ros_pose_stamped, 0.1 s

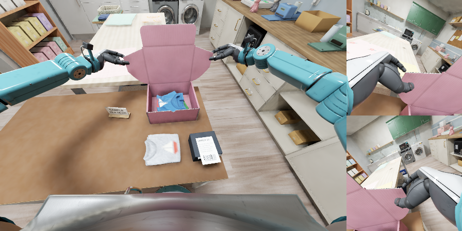R 723 -198 1066, 23 88 -42, 97 -25 0, 24, tips 15 20 124, 15 74 125, 7 43 74. L 682 232 1066, 39 -82 -42, -90 -43 0, 25, tips 15 -19 124, 15 -74 125, 6 -44 75. Base. Head 0 54. Camera 137 0 1364, 58 0 -81, 0 -100 0
right_pose: {position: {x: 0.7228, y: -0.1983, z: 1.0660}, orientation: {x: -0.666, y: -0.515, z: -0.425, w: 0.331}}
right_gripper: {position: 0.0240}
right_thumb: {thumb_x: 0.0152, thumb_y: 0.0197, thumb_z: 0.1240}
right_index: {index_x: 0.0154, index_y: 0.0739, index_z: 0.1251}
right_middle: {middle_x: 0.0065, middle_y: 0.0434, middle_z: 0.0739}
left_pose: {position: {x: 0.6818, y: 0.2322, z: 1.0659}, orientation: {x: 0.712, y: -0.450, z: 0.455, w: 0.288}}
left_gripper: {position: 0.0248}
left_thumb: {thumb_x: 0.0152, thumb_y: -0.0192, thumb_z: 0.1241}
left_index: {index_x: 0.0154, index_y: -0.0743, index_z: 0.1252}
left_middle: {middle_x: 0.0063, middle_y: -0.0436, middle_z: 0.0745}
base: {forward: 0.0000, left: 0.0000, turn_left: 0.000}
head: {pan: -0.001, tilt: 0.949}

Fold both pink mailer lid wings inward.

right_pose: {position: {x: 0.7221, y: -0.1907, z: 1.0652}, orientation: {x: -0.665, y: -0.516, z: -0.427, w: 0.330}}
right_gripper: {position: 0.0242}
right_thumb: {thumb_x: 0.0153, thumb_y: 0.0194, thumb_z: 0.1240}
right_middle: {middle_x: 0.0065, middle_y: 0.0434, middle_z: 0.0740}
left_pose: {position: {x: 0.6824, y: 0.2251, z: 1.0648}, orientation: {x: 0.712, y: -0.450, z: 0.456, w: 0.288}}
left_gripper: {position: 0.0251}
left_thumb: {thumb_x: 0.0154, thumb_y: -0.0188, thumb_z: 0.1241}
left_index: {index_x: 0.0154, index_y: -0.0744, index_z: 0.1252}
left_middle: {middle_x: 0.0063, middle_y: -0.0436, middle_z: 0.0746}
